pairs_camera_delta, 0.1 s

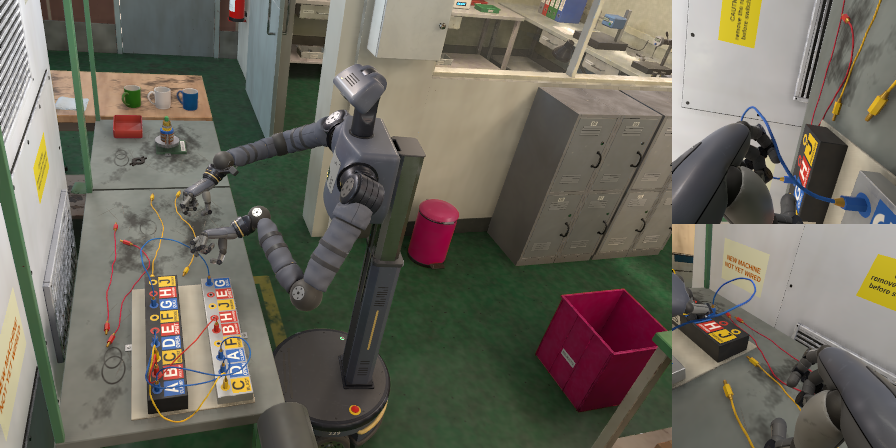R -480 -23 1911, -9 99 13, -73 2 -68, 23, tips 17 21 106, 16 73 107, 7 43 74, -10 40 66, -21 39 59. L -415 116 1741, -38 91 -12, 91 40 13, 22, tips 16 -21 106, 17 -73 108, 6 -44 74, -10 -40 66, -21 -39 60. Base. Camera 1237, 14 -82 -55

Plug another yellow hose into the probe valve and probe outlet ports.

R: position x=-18 y=-17 z=+41 rotation rx=+0.2 ry=-1.1 rz=+3.5 grip=+1 thumb thumb_x=+0 thumb_y=+0 thumb_z=+0 index index_x=+0 index_y=+0 index_z=+0 middle middle_x=+0 middle_y=+0 middle_z=-1 ring ring_x=+0 ring_y=+0 ring_z=+0 little little_x=+0 little_y=+1 little_z=-1 | L: position x=-19 y=+11 z=+48 rotation rx=-6.6 ry=+1.6 rz=-5.9 grip=+1 thumb thumb_x=+0 thumb_y=+0 thumb_z=+0 index index_x=+0 index_y=+0 index_z=+0 middle middle_x=+0 middle_y=+0 middle_z=+0 little little_x=+0 little_y=+0 little_z=+0 | base forward=+0 left=+0 turn_left=+0.0
